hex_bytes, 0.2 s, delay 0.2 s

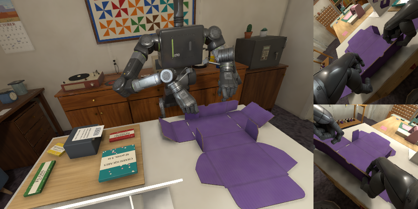R 143 413 619, 28 95 16, 38 4 -92, 1, tips 19 35 105, 19 57 107, 7 45 62, -10 43 56, -22 42 50. L 294 374 660, -7 100 3, 11 -2 99, 24, tips 16 -20 107, 16 -75 108, 6 -44 76, -10 -41 65, -22 -40 58. Base. Camera 458, -5 49 87, 99 10 0

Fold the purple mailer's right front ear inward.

8047FC7FD7EB7FC83DFFF8008008008008008008008008008008008008008008006D89917DC7AE91D87689F80180680C80080080080080080080080080080980780D800800800
